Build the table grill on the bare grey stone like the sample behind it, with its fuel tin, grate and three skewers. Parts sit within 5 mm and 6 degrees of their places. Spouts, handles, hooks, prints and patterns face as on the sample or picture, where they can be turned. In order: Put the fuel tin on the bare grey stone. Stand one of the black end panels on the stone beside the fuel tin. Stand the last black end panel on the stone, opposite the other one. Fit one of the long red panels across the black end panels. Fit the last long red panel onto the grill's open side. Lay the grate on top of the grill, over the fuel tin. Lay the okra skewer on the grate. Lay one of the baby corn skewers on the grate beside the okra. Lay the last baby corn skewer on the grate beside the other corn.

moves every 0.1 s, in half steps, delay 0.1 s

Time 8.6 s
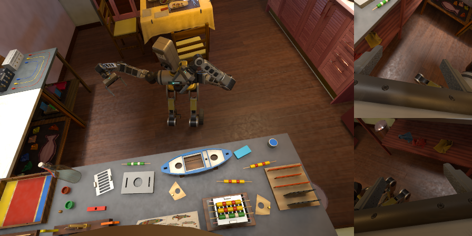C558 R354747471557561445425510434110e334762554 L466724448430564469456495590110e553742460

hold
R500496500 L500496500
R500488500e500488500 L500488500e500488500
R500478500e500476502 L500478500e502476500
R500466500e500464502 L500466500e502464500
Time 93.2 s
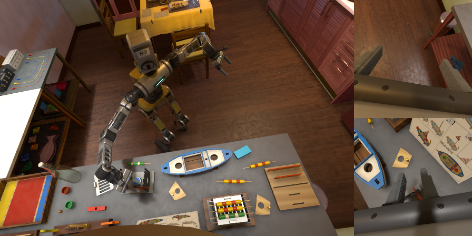C558 R414746294563575477467499406028e356735367 L557738489564573477466500406110e516727568

B524500521
R506502498 L504502500 B536501532
R508502498 B546502542
B554503549
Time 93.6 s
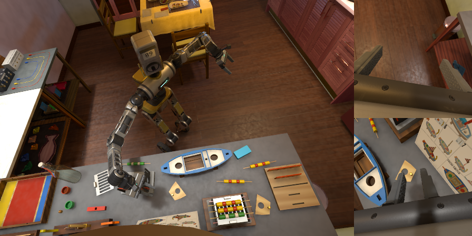C558 R438746287564574482474499403028e371735359 L566738493566573482473500404110e518727568

R504500500 B560503554
R504502500 L502502500 B564503557
B564503558
B562503556
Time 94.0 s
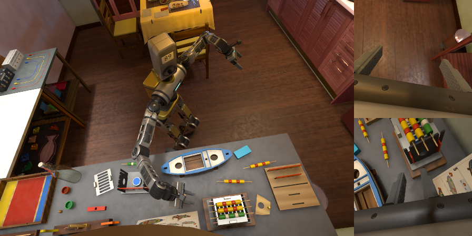C558 R493746279566575493490500400028e413735338 L584738503568573493489500401110e524727569

B557503552
B550503545
B541502537
R496498500 B530501528
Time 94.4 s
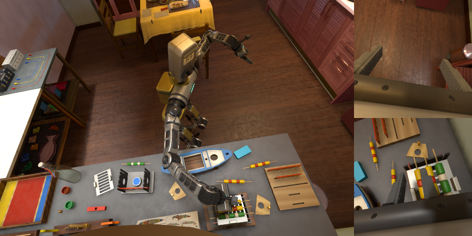C558 R543746279566575503505500400028e457735326 L600738515568573503504500400110e530727571

L498498498 B518500518
R492498498 B507500508
B501500510
B499500524
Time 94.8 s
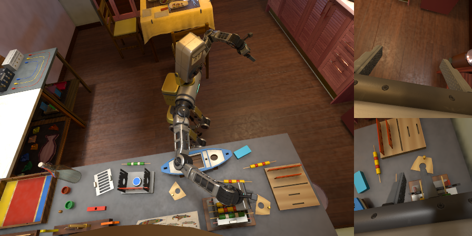C558 R557746281566575506510499401028e474735323 L603738519568573506509500400110e532727572

R504500504 B499500542
R506500504 L500502502 B500500555
B501500563
R502500500 L500500502 B501500567
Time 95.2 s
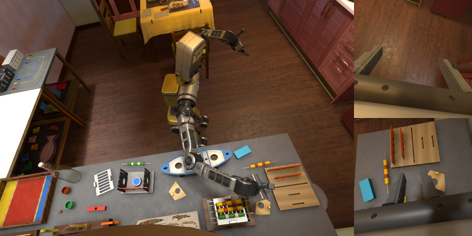C558 R580746294565575515523499403028e488735324 L593738536566573516523500403110e518727578

L500500502 B500500566
B500500560
B500500550
L502500498 B500500536
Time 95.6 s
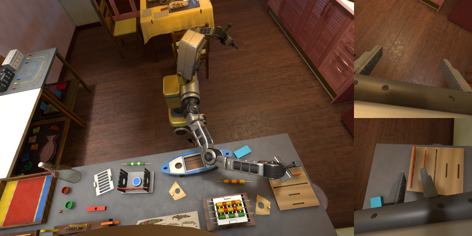C558 R609746317561575527542499409028e514735329 L575738557562573528541500409110e493727584

R498500498 L502500498 B500500519
hold
R498500496 L502500496
L502500498
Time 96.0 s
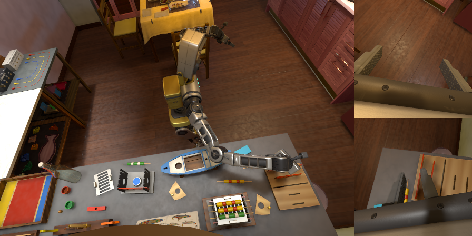C558 R615746324559575530546499411028e522735332 L570738562561573531545500411110e484727585

hold
hold
hold
hold
R506522502500506500500
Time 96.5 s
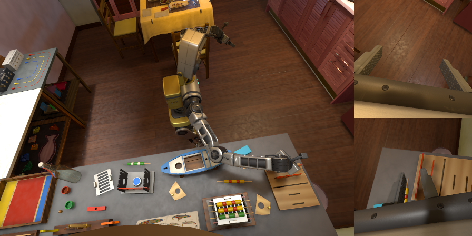C558 R615746324559575530546499411028e522735332 L570738562561573531545500411110e485727585

R514548504500512500500
R522572506500518500500
R526588508500522500500
R528598508500524500500
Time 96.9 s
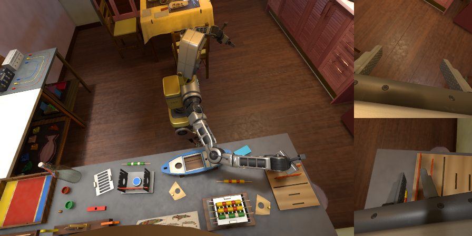C558 R618755325562575525538499408028e519737331 L570738562561573531545500411110e485727585

R530600508500524500500
R530596508502524500500
R526590508502522500500
R520570506500518498500
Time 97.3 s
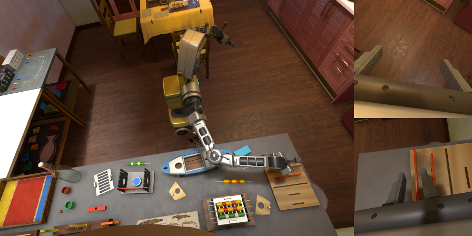C558 R624776326565575514521500402028e518741331 L570738562561573531545500411110e485727585

R512548504498512498500
R506524502500506500500
hold
hold
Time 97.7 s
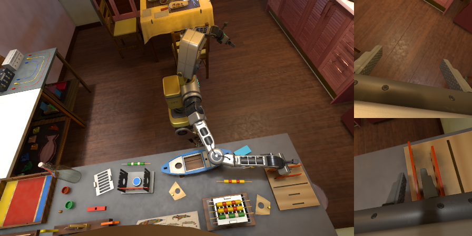C558 R627788327567574508512500401028e519745332 L570738562561573531545500411110e485727585

hold
hold
R512514502
R524528502498500500500
R530538504
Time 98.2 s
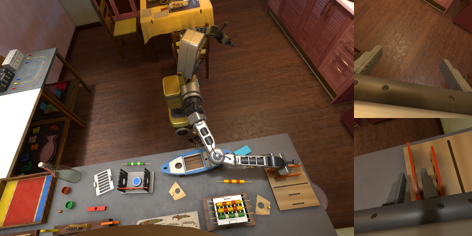C558 R629790328566574508512500401028e520746333 L570738562561573531545500411110e485727585

R530538504
R522534504
R512528500
R506514500
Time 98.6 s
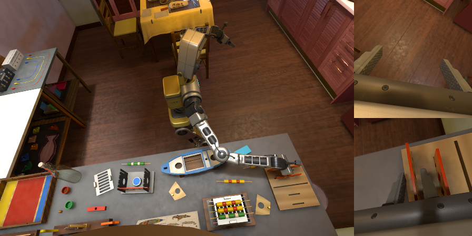C558 R634797328566575508512500401028e527752338 L570738562561573531545500411110e485727585

R502504500
hold
R500500500500502500472
R500500500
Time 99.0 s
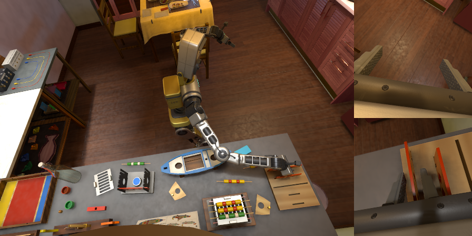C558 R635799328566574507511500401028e528753339 L570738562561573531545500411110e485727585

hold
hold
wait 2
R500478500
R500456502500498500500
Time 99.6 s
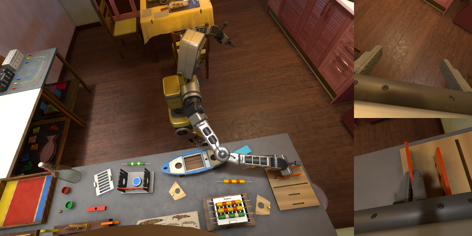C558 R635799328566574507511500401004e528753339 L570738562561573531545500411110e485727585

R500440518500494500500
R499442538500488500500
R499454570500478500500
R497468598500470500500
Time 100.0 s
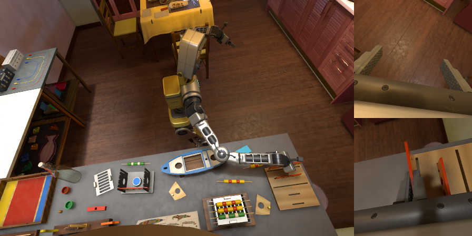C558 R635788332566574510516499401004e527749337 L570738562561573531545500411110e485727585

R496474610500466500500
R496474610500464500500
R494474610502464502500
R492476608502466502500
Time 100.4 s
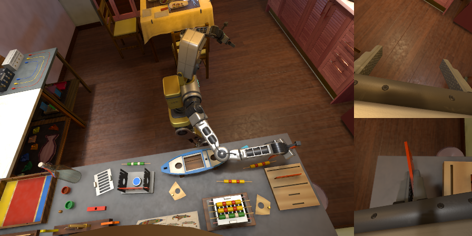C558 R634781355562574525539499408004e528749338 L570738562561573531545500411110e485727585

R488474608500466500500
R484474608500464500500
R482474606500464500500
R480476606500466500500
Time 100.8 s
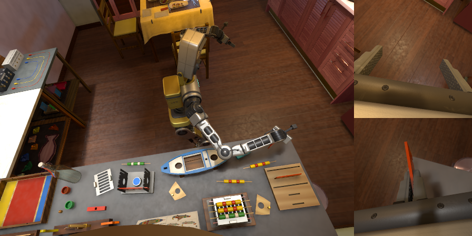C558 R631776378553575541562499421004e533750341 L570738562561573531545500411110e485727585

R476476606500466500500
R474474604502464500500
R472472604502464502500
R470472604500464502500
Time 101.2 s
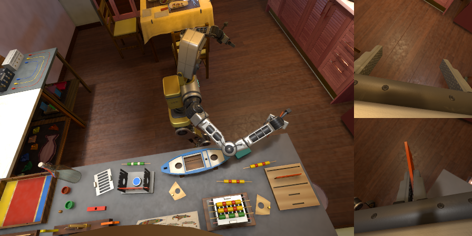C558 R626770401540574553580499440004e540751347 L570738562561573531545500411110e485727585

R466474603500464500500
R464474601500464500500
R461474599500464500500
R459472599500464500500
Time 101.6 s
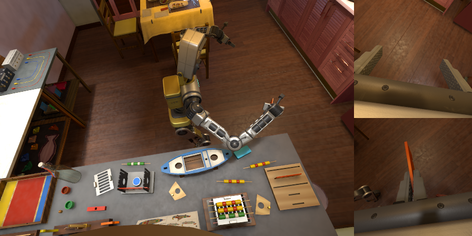C558 R618765424524575562593500464004e548751355 L570738562561573531545500411110e485727585

R457472597500464500500
R455472595500464500500
R453474591500464500500
R451474589502464502500
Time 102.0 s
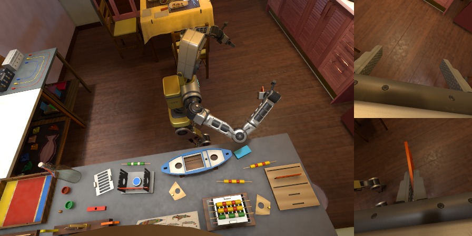C558 R609759445506575566600500491004e557749367 L570738562561573531545500411110e485727585

R451474587502464502500
R453474581500466500500
R463480563500474500500
R477486542500484500500
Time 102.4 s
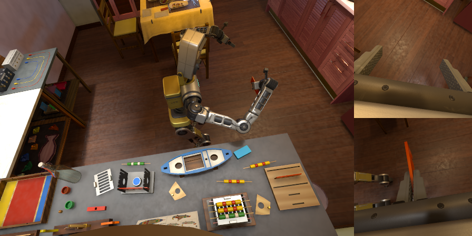C558 R598753464488575565598501518004e563746380 L570738562561573531545500411110e485727585

R488492520500492500500
hold
hold
hold
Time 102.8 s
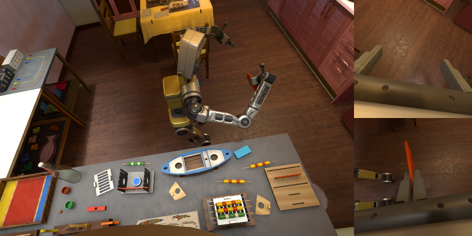C558 R595751470482575564597500526004e565745385 L570738562561573531545500411110e485727585

hold
B499500500
B493500500
B481500500
B467500500
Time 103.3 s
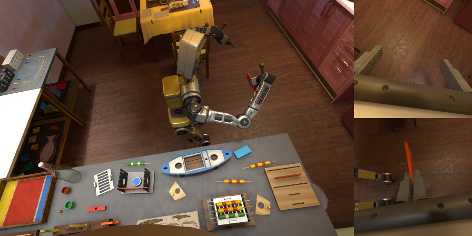C558 R593751470482575564597501526004e563745385 L569738562560573531545500411110e483727585

B455500500
B447500500
B441500499
B439500499
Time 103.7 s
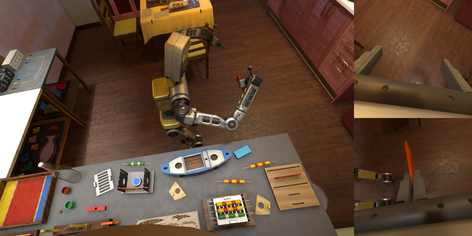C558 R573751467482575564597501526004e546745383 L548738559561573531545500411110e466727583

B440500500
B444500500
B451500500
B461500500
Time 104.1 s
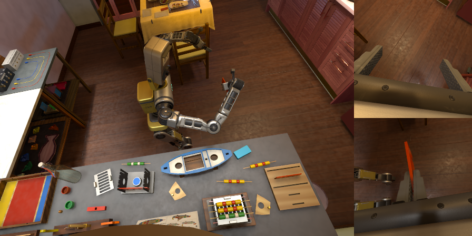C558 R547751464483575564597500526004e520745380 L522738556561573531545500411110e440727580

B473500500
B486500500
B497500498
B501500494
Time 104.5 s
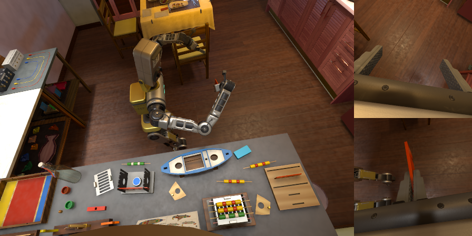C558 R537751463483575564597500525004e507745378 L512738555561573531545500411110e427727578

B501500488
B500500482
B500500476
L502500498 B500500471
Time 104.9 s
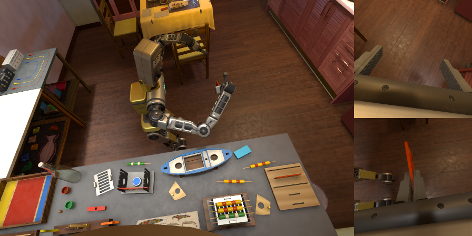C558 R538751458485575565598500521004e505745375 L517738551562573528541500409110e432727578

B499500465
R500500498 B499500459
B500500454
B500500450
